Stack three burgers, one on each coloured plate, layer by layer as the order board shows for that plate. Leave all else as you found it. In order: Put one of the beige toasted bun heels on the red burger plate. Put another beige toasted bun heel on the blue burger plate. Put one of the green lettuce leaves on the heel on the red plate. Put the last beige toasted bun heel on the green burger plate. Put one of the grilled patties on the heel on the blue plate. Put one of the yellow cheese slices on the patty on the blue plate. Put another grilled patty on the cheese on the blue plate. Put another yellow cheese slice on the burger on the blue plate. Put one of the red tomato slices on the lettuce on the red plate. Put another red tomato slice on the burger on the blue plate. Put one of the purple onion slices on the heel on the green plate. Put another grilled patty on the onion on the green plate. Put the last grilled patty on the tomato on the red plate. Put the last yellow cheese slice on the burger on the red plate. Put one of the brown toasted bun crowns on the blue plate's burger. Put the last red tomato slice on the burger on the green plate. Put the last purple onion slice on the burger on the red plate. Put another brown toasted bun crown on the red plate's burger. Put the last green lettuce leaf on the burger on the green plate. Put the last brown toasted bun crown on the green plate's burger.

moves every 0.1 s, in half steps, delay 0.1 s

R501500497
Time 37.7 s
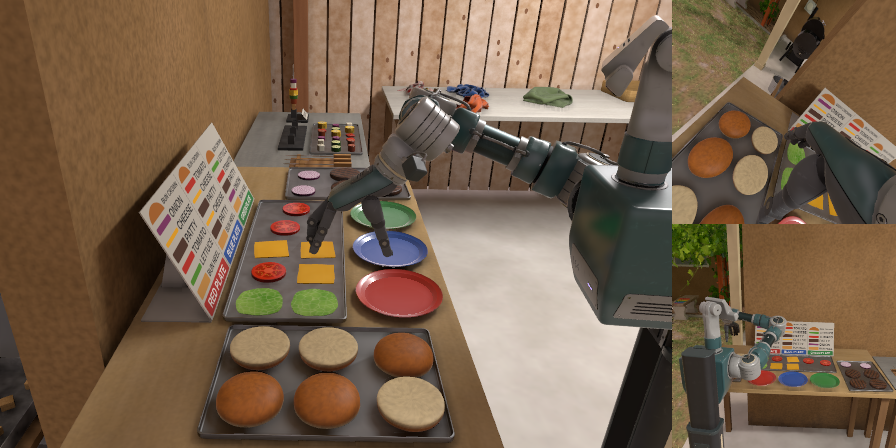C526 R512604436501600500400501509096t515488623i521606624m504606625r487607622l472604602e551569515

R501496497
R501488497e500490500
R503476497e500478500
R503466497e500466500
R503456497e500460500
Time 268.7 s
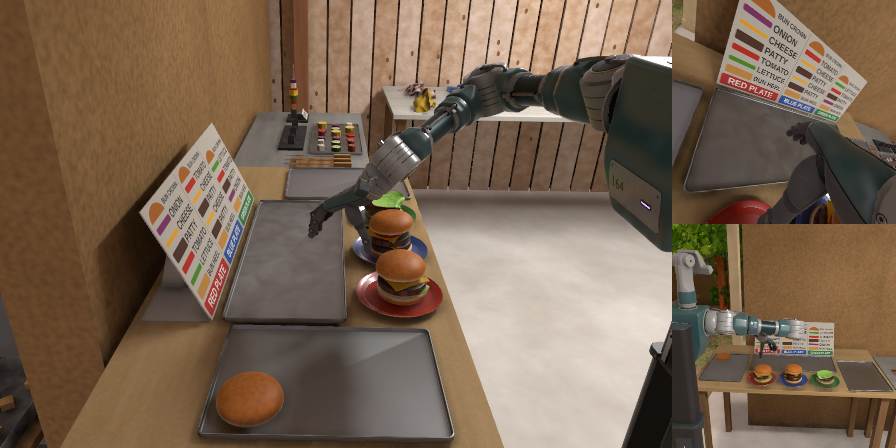C526 R506633490500600501412499548096t515481619i521613620m504613621r488613618l473609599e583563536

R460514399
R460514399500502500500e418534440
R460514399500504500500e420530433
R460514399e425528427
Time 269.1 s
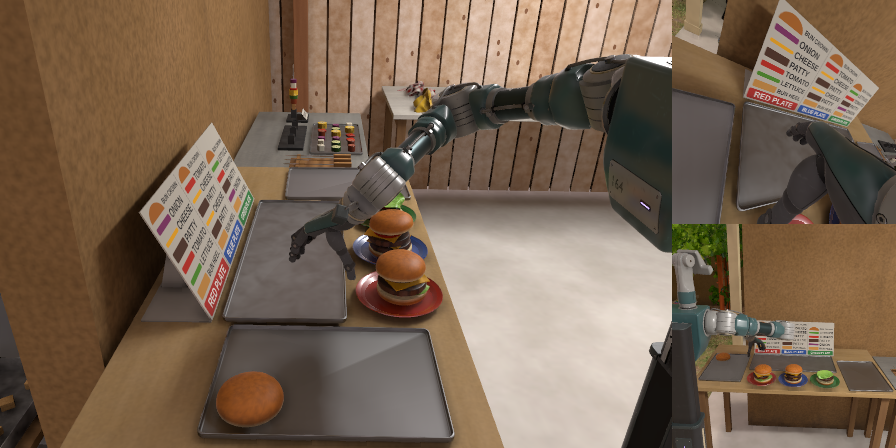C526 R497636469500600501414500550096t515481619i521613620m504613621r488613618l473609599e566570523

R460514399501502502500
R460514399501502502500
R460514399
R460514399500504500500e446520410
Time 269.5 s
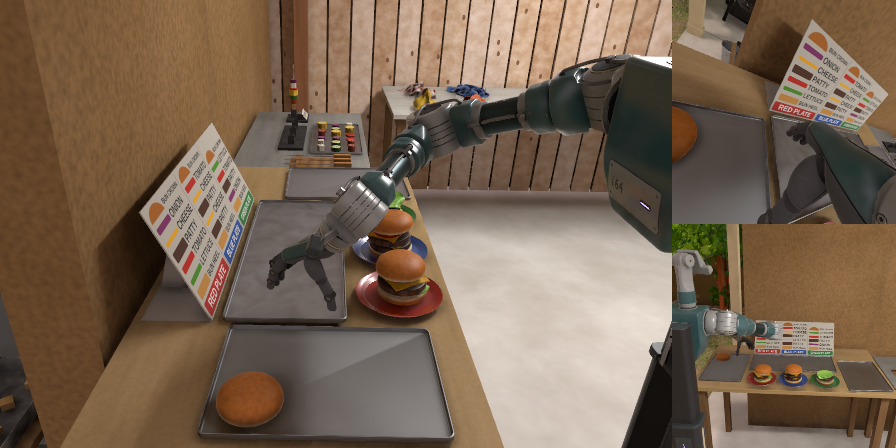C526 R488640448500600501414499552096t515481619i521613620m504613621r488613618l473609599e552577505

R460514399e451516404
R460512399501502502500e458514402
R462514401501502502500e465514398
R463514403e469510396
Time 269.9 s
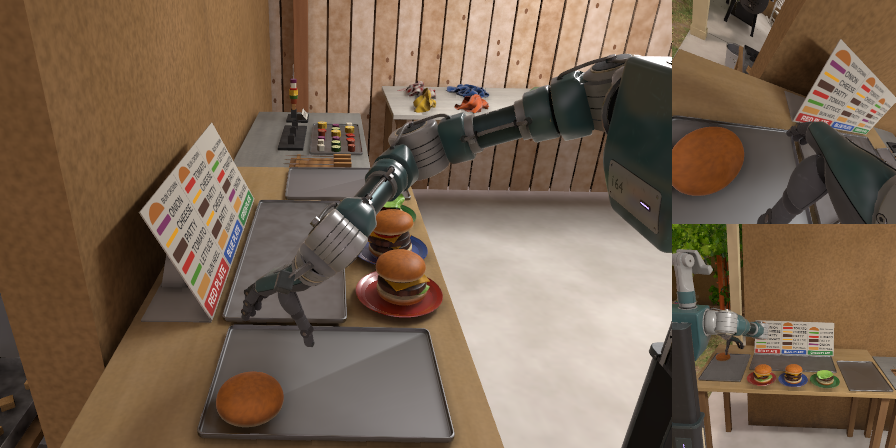C526 R480643427500600501415499553096t515481619i521613620m504613621r488613618l473609599e543580484

R465512408501502502500e476506398
R470508426
R479506446498502501500
R491504471
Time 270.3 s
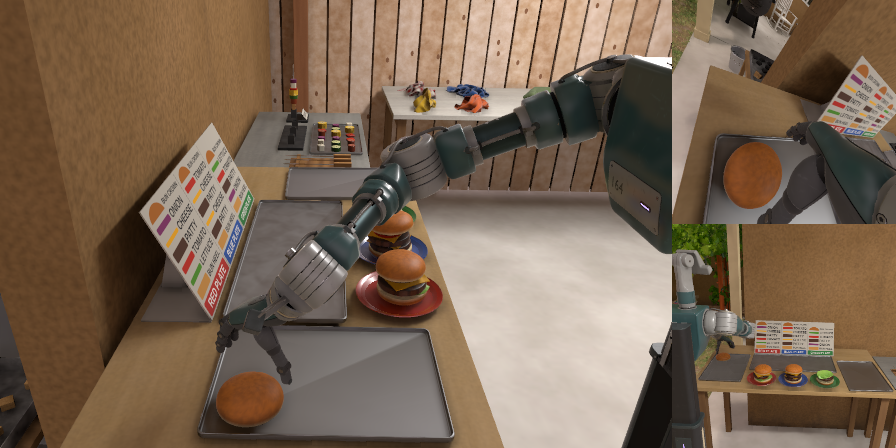C526 R473645411500600501416499555096t515481619i521613620m504613621r488613618l473609599e540581466

hold
R502498499501500502500
hold
R501502497
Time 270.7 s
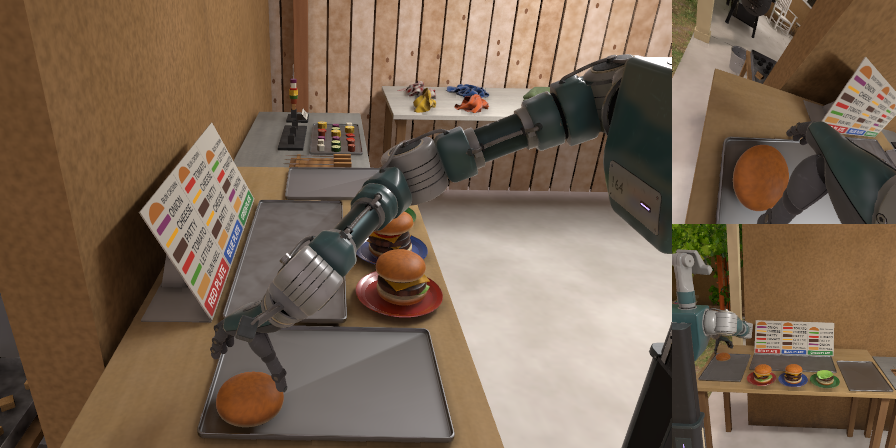C526 R473646411499600501416499555096t515481619i521613620m504613621r488613618l473609599e540581465

R502518493500504500500
R501536489500508500500
R501550489500510500500
R499554492500508500500
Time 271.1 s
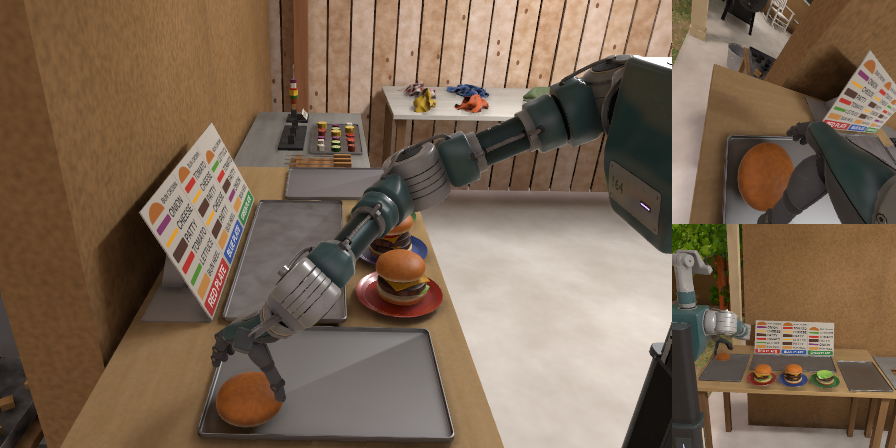C526 R473652409499600501419499559096t515481619i521613620m504613621r488613618l473609599e541584460

R501546496
R502530499
R504514499
hold
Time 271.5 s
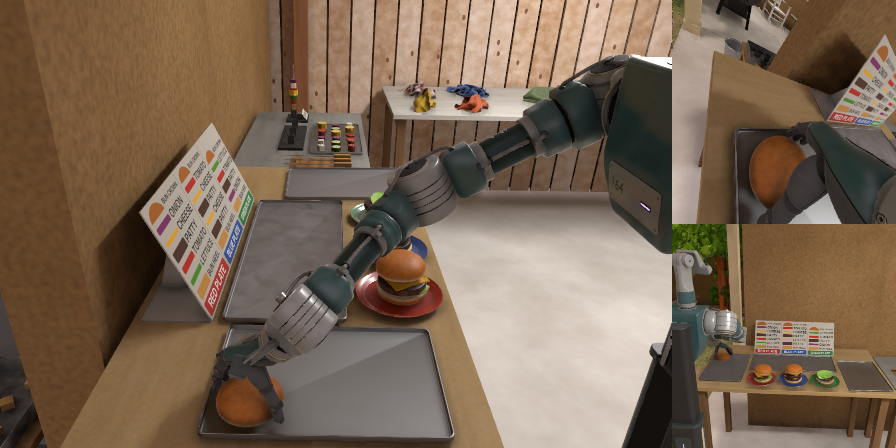C526 R473660409500600501420499560096t515481619i521613620m504613621r488613618l473609599e543587456

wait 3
R501498502
R501500504
hold
hold
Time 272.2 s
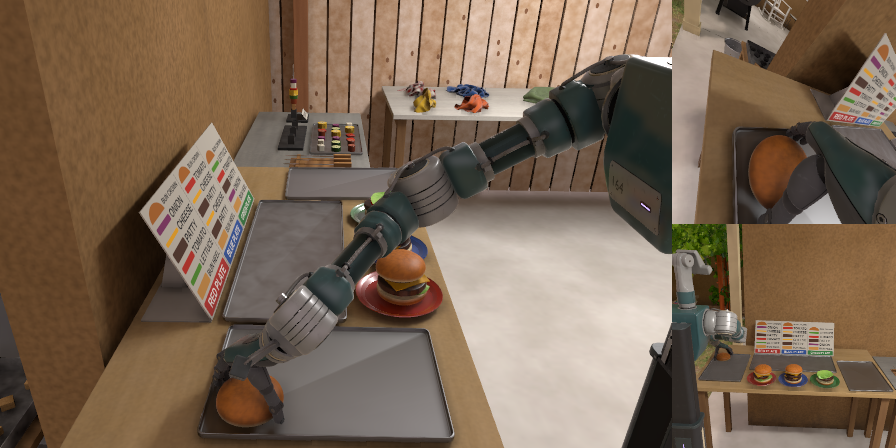C526 R472660409499600501420499560096t515481619i521613620m504613621r488613618l473609599e543587457

R503498497
hold
Rt500506503i500494503m500495503r500495503l499493505
R502500499t500511505i500489505m500489504r500489503
R502502499t500512504i500488504m500488503r500488503
Rt500503501i500498501m501500500r500495501
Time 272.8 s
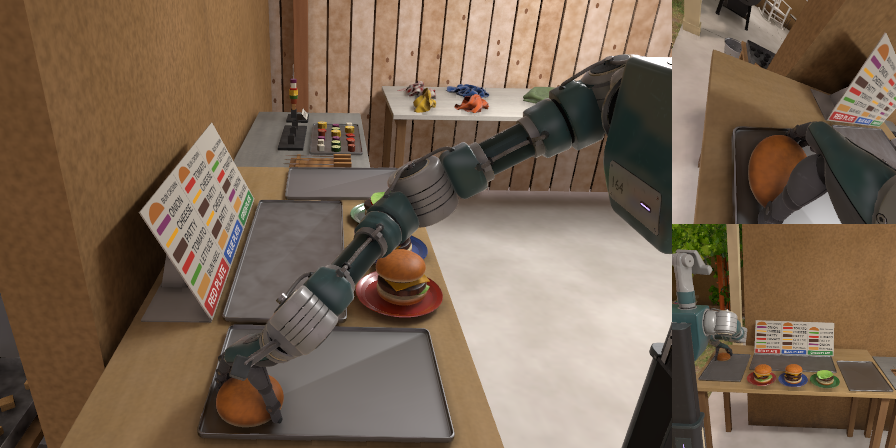C526 R472660409499600501420499560096t515490624i521603625m504605625r488603621l472601604e543587457

Rt500505502i500497501m500499501r500496500l500499501
Rm500499501
hold
Rt500507502i500495501m500495500r500496500l500497501
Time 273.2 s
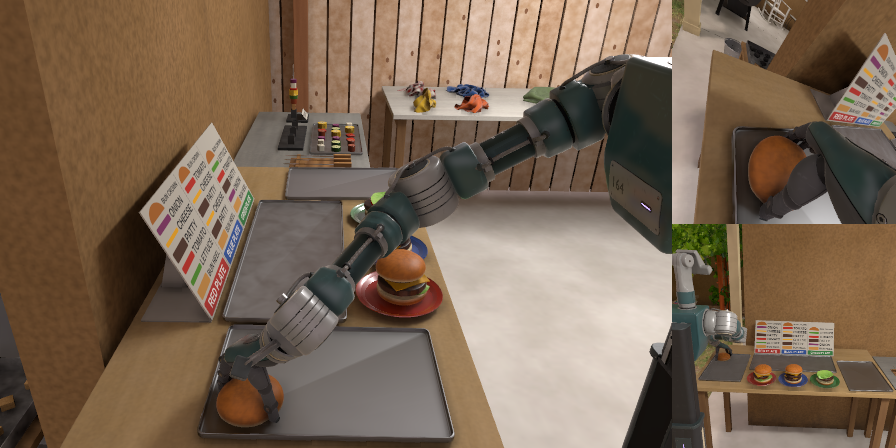C526 R472660409499600501420499560096t515492624i521602625m504605625r488599621l472599605e543587457

hold
R504500499
hold
R502500499
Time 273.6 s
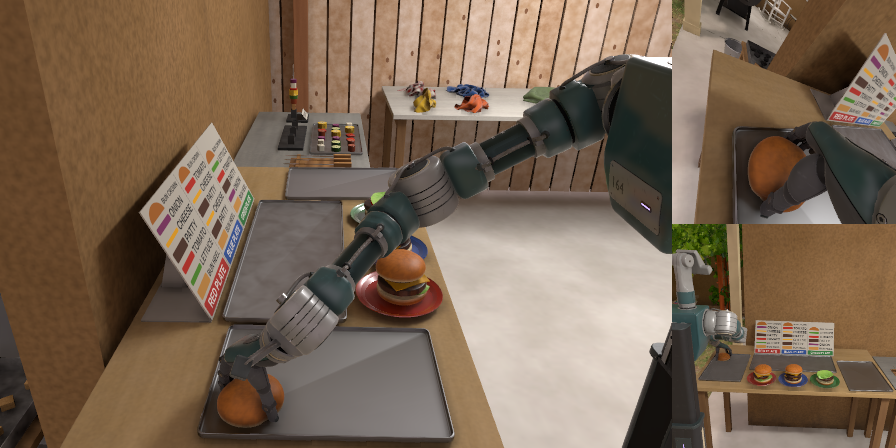C526 R473659409500600501420499560090t515495625i521598626m504601625r488597621l472596606e543587457

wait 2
R502498499
R502494499
R503478503e492486509
R507460510
R516448537
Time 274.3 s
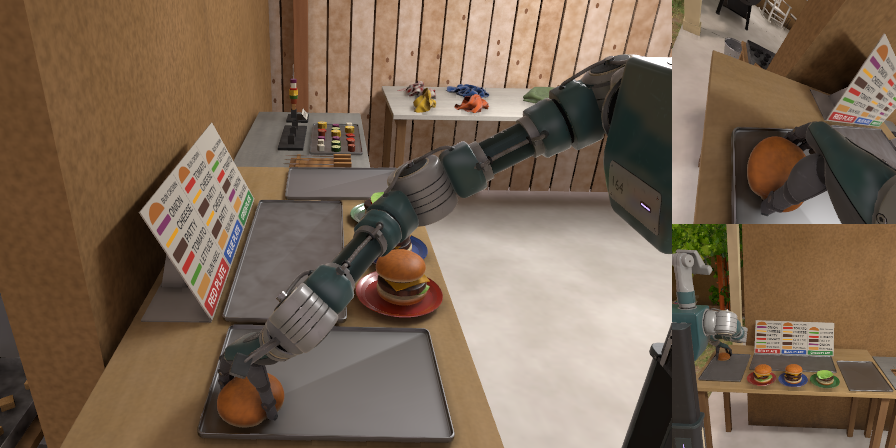C526 R473657410499600501420499560088t515496625i521598626m504600625r488597621l472596606e542585460

R528450567
R535458590e509484608
R540472599m500499500e518486610
R541478602e526486607
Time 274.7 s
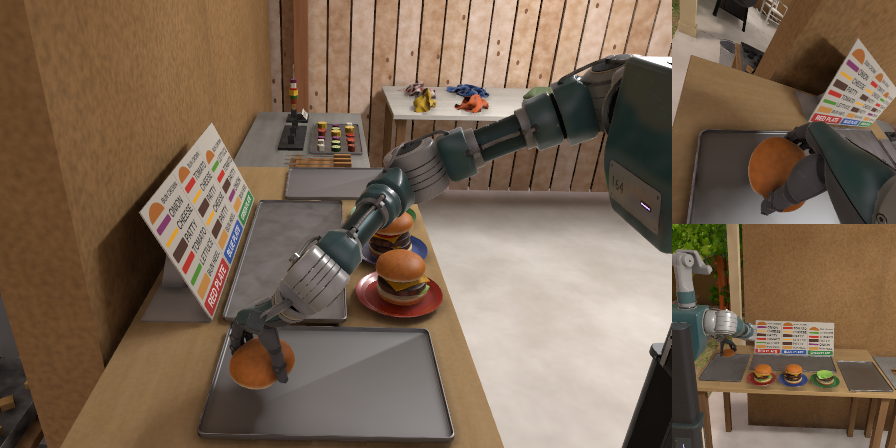C526 R478647424499600501420499560087t515497625i521598626m504600625r488597621l472596606e543582481

R543480602e535488604
R540480601e540482599
R540482601e545478595
R540480601e550476591
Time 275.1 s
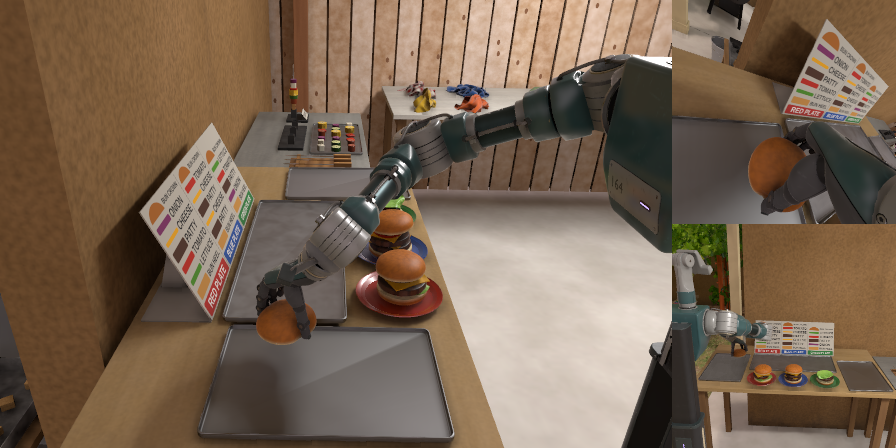C526 R487643449499600500420499560087t515497626i521598626m504600625r488597621l472596606e552578503

R542480600l500500501e557476587
R540478601e562470583
R540478601e565466578
R540478601e570464574
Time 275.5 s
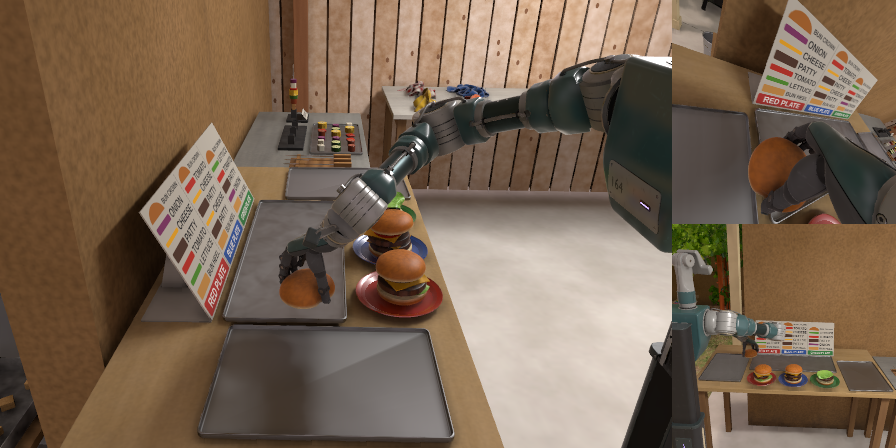C526 R495639471499600500420499560087t515497626i521598626m504600625r488597621l472596606e564572521

R540480601e574462569
R540480601
R540480601
R540478601
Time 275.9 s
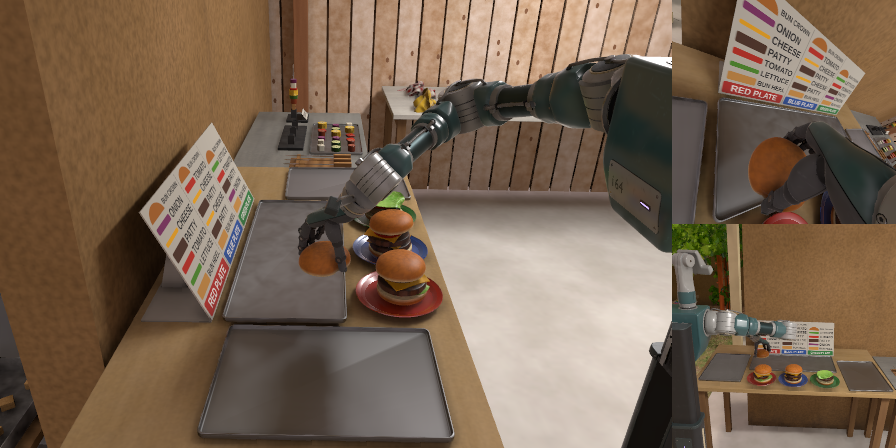C526 R502635489499600500420499560087t515497626i521598626m504600625r488597621l472596606e580565534

R540478601
R542480600
R541480602
R541482602
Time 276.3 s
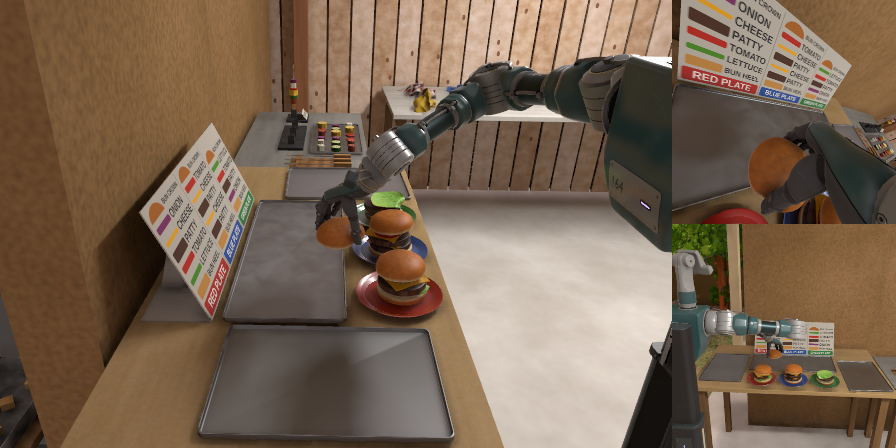C526 R510631511499600500420499560087t515497626i521598626m504600625r488597621l472596606e597556542

R541486602
R543492602
R543496602
R541498602
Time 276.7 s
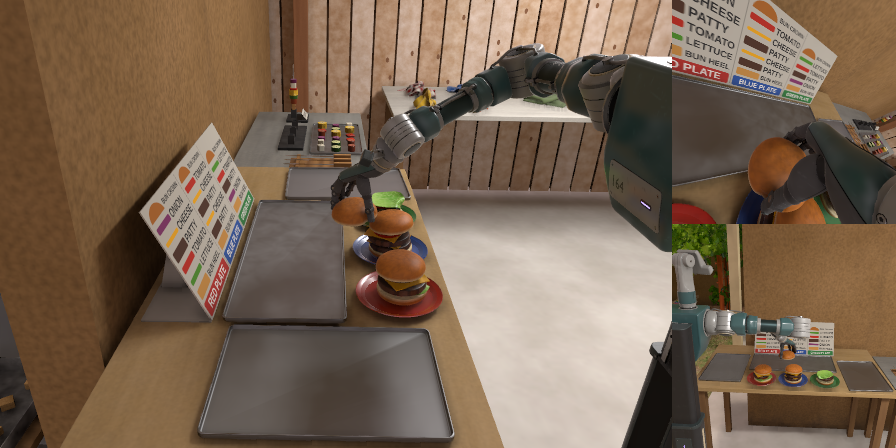C526 R519629536499600500420499560087t515497626i521598626m504600625r488597621l472596606e612548545

R541498602
R541498602
R543498602500500500500
R543504602
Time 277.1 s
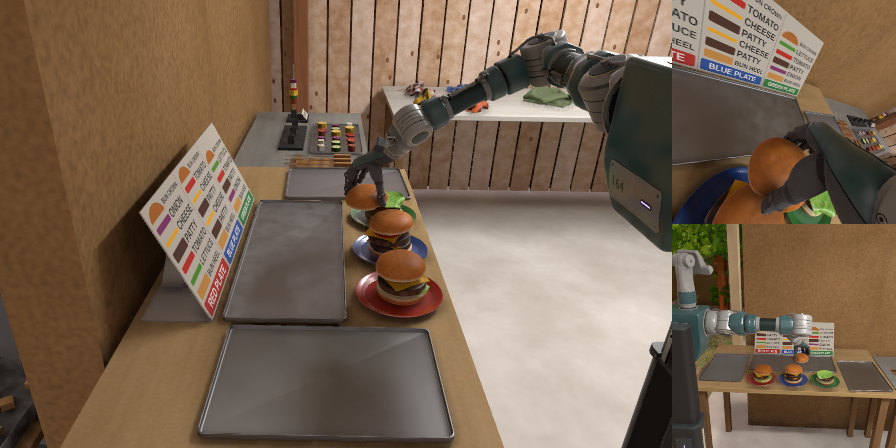C526 R525629555499600500420499560086t515497626i521598626m504600625r488597621l472596606e621542545

R542508600e517498501
R540520599
R538528595
R537542585
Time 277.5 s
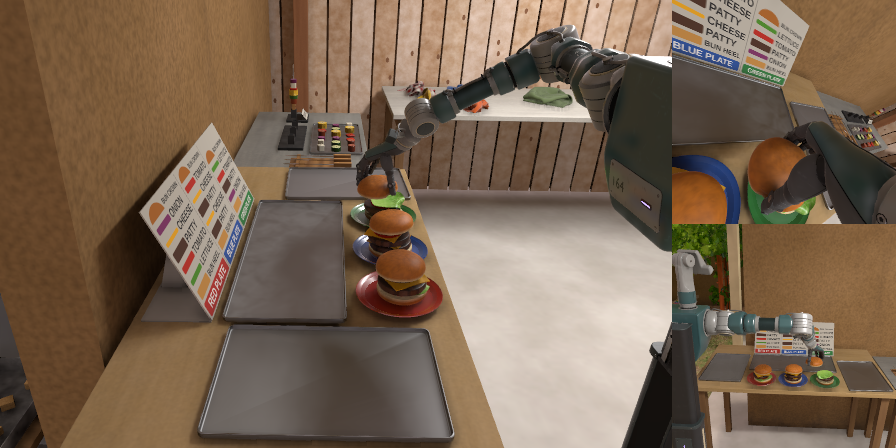C526 R534633579499600500420500560086t515497626i521598626m504600625r488597621l472596606e623542545

R531548572
R518546545t500502500
R510538520
R504522501i500498500r500498500
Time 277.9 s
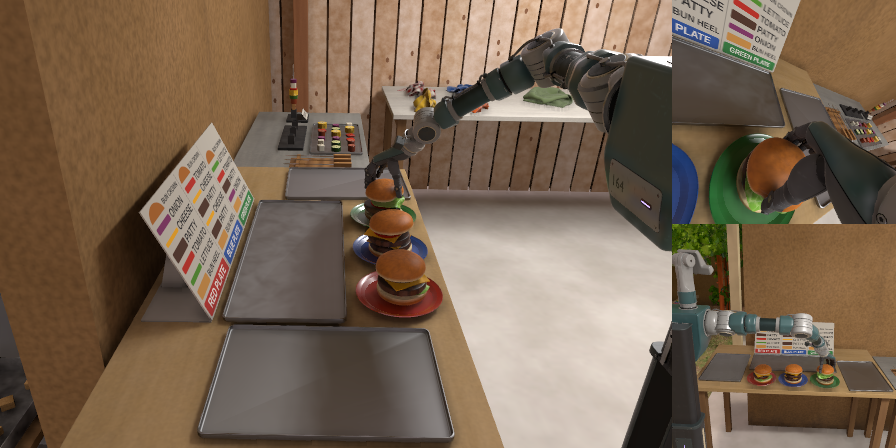C526 R538642590499600500420499560086t515498626i521598626m504600625r488597621l472596606e618545545

R503506497m500499500l500499500
Rt500501500
Rt500500499r500498500
R502498493499500498500l500500501
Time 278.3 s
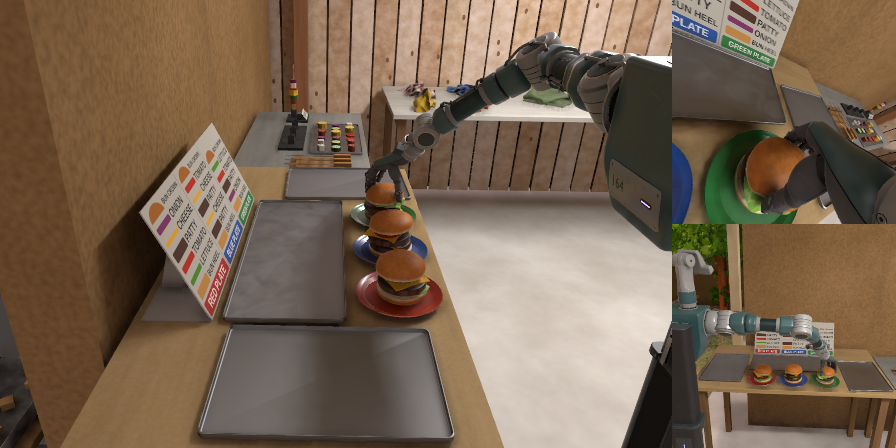C526 R539644591499600500420499560085t515497625i521597626m504599625r488596621l472595607e617546545

hold
R500498494m500499500r500497501l500498501
hold
Rt500499500i500500499m500500501r500499500l501500500
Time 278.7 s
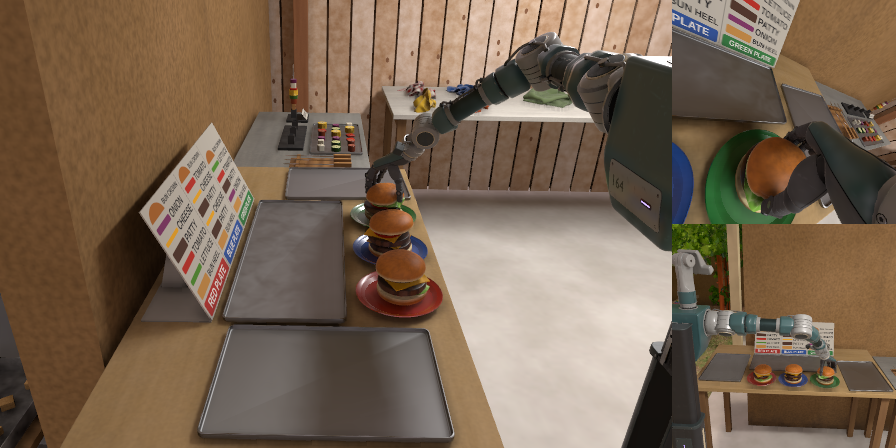C526 R538644591500600500420500560086t515496624i521597626m504598625r488594622l472594607e617546545

R503494495t500494499i500506498m500506499r500508499l500507497
R503486495t500488496i500512496m500512497r500515498l500514493
R503478495t500488496i500513496m500512497r500515497l500510494
R502466493r500511498
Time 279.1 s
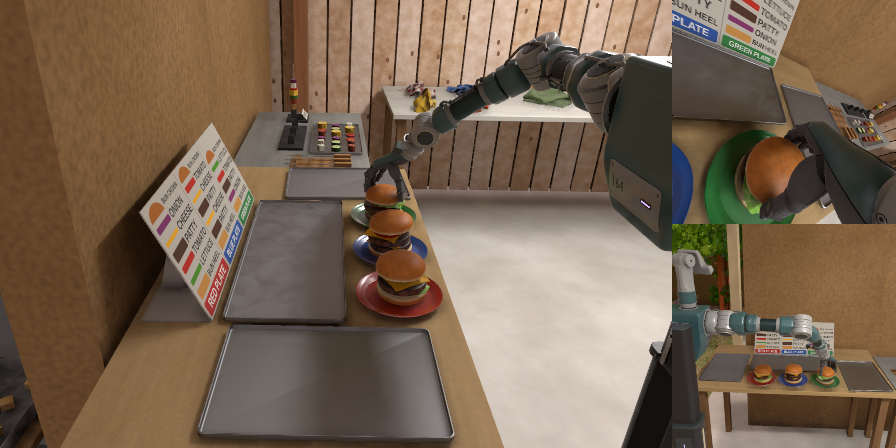C526 R539642591500600500420500560096t515486621i521608622m504609623r488607620l472604602e618545545

R502452493l500504497
R503442495
R503442495
R503444495
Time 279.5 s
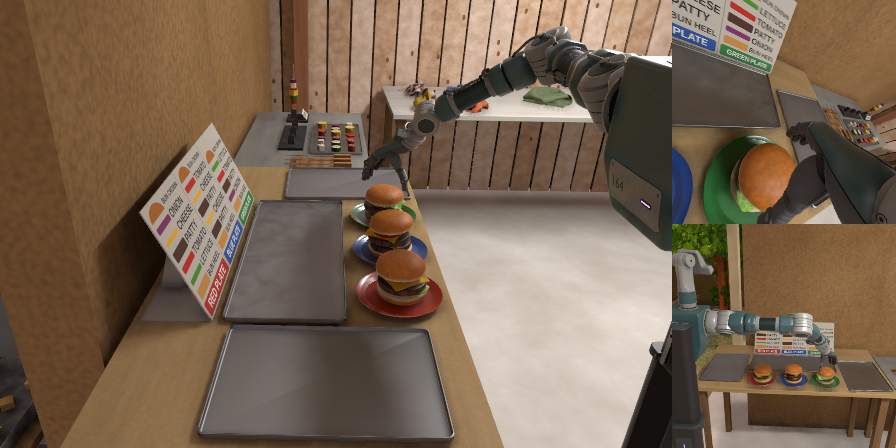C526 R539633591500600500420500560096t515482620i521611621m504612622r488613619l473605602e623541545

R501450496
R501464496
R503482497
hold
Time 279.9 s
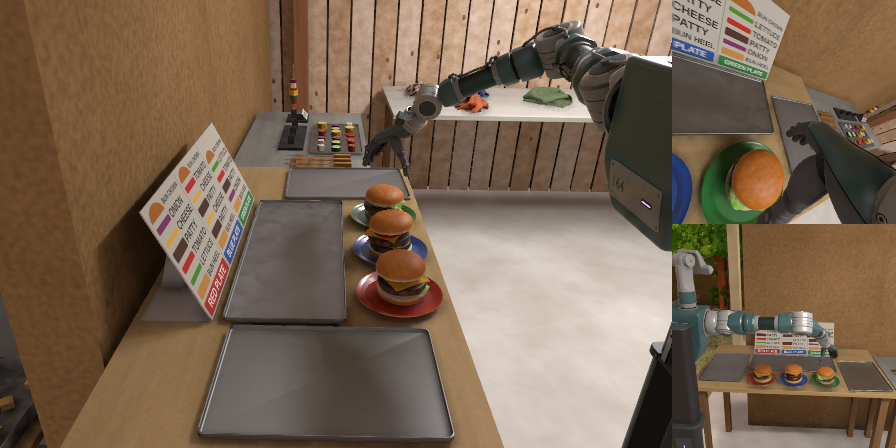C526 R539624591500600500420500560096t515482620i521611621m504612622r488613619l473605602e626539544

hold
R501500496
R512492490
R529478480
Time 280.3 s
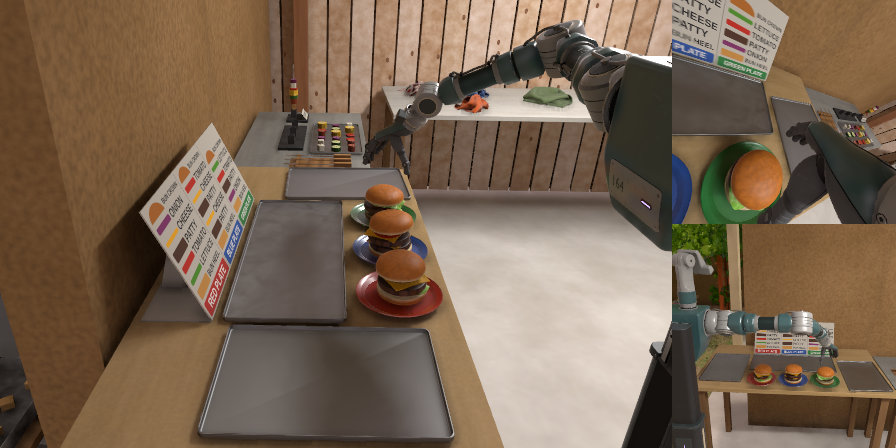C526 R539623590500600500420500560096t515482620i521611621m504612622r488613619l473605602e627539544

R554462470
R571452461e571460480
R579446458e579458473
R578446456
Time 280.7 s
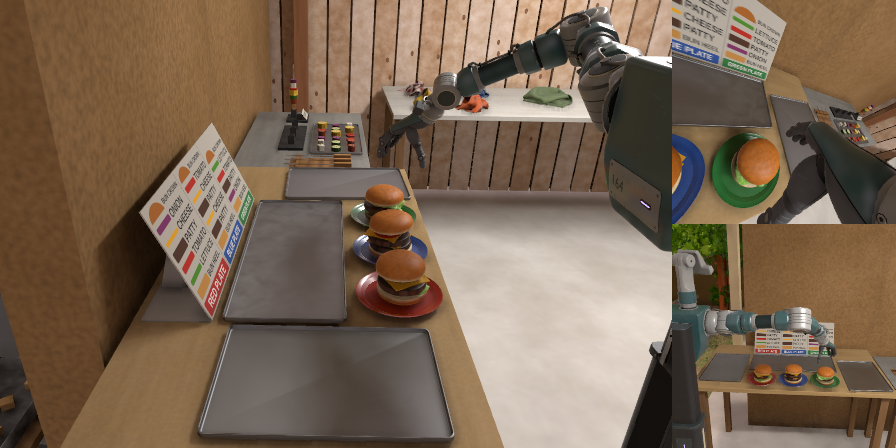C526 R552614584500600500420500560096t515482620i521611621m504612622r488613619l473605602e641530540

R568452462
R551464469
R531476480
hold
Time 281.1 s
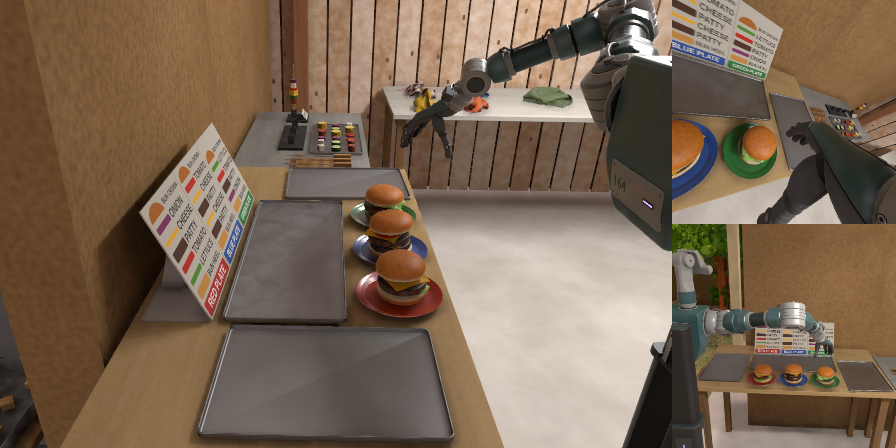C526 R564606578500600500420500560096t515482620i521611621m504612622r488613619l473605602e653523534

R501498496
hold
hold
hold
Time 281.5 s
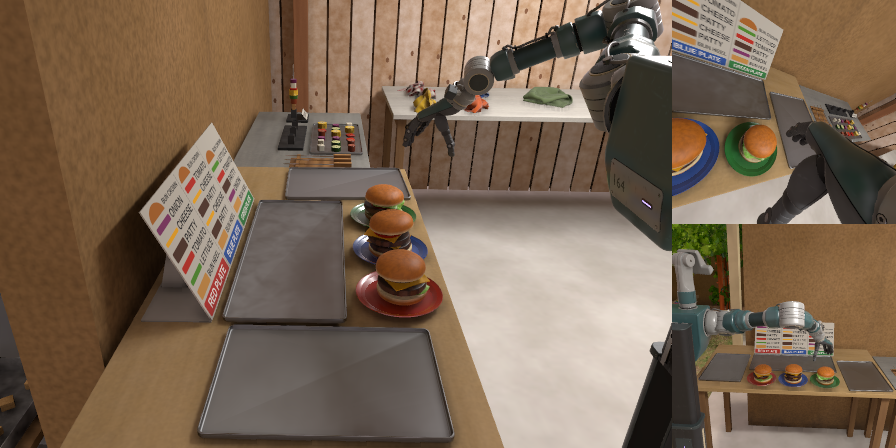C526 R564606578500600500420500560096t515482620i521611621m504612622r488613619l473605602e653523534

hold
R501500496
hold
R499500496
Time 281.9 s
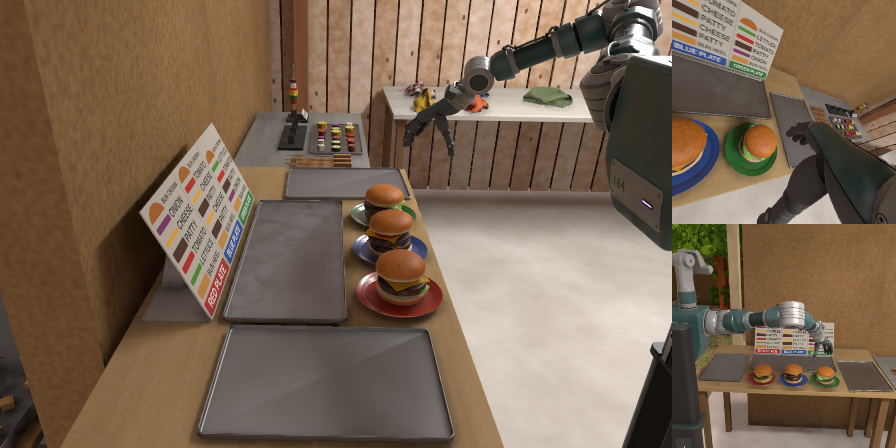C526 R564606578500600500420500560096t515482620i521611621m504612622r488613619l473605602e653523534

hold
hold
hold
hold
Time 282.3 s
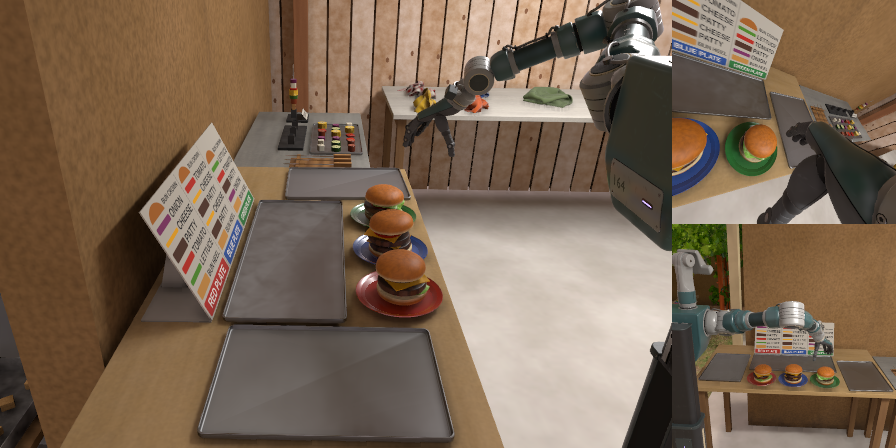C526 R564606578500600500420500560096t515482620i521611621m504612622r488613619l473605602e653523534

done
